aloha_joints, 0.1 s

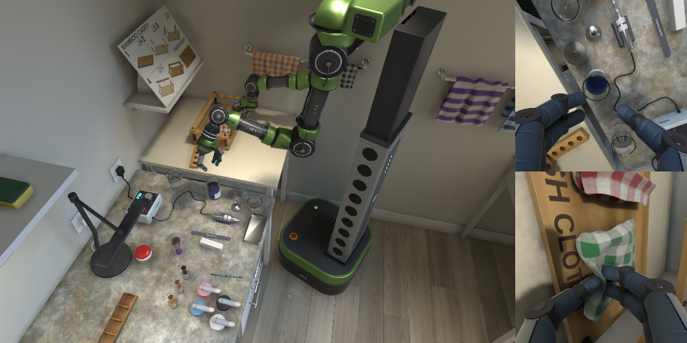R joints -20 27 51 0 -75 -2, 671 3 47, 63 26 -73, 68 28 68, 0, tips 0 -8 142, 12 9 145, -12 9 145. L joints 30 1 112 -31 -87 -133, 416 476 188, 0 0 -100, 13 99 0, 36, tips 0 27 145, 12 -26 147, -12 -26 147. Torso joints 745. Base. Camera -340 1166 1219, 41 -55 -73, -80 -60 0
[0.518, 0.014, 1.959, -0.535, -1.512, -2.319, 0.28, 0.000, 0.027, 0.145, 0.012, -0.026, 0.147, -0.012, -0.026, 0.147, -0.357, 0.464, 0.893, 0.003, -1.300, -0.034, 0.00, 0.000, -0.008, 0.142, 0.012, 0.009, 0.145, -0.012, 0.009, 0.145, 0.745, 0.000, 0.000, 0.000]

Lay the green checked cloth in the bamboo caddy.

[0.518, 0.014, 1.960, -0.535, -1.512, -2.319, 0.29, 0.000, 0.027, 0.145, 0.012, -0.025, 0.147, -0.012, -0.026, 0.147, -0.356, 0.441, 0.943, 0.003, -1.327, -0.034, 0.16, 0.000, -0.019, 0.145, 0.012, 0.018, 0.147, -0.012, 0.018, 0.147, 0.745, 0.000, 0.000, 0.000]
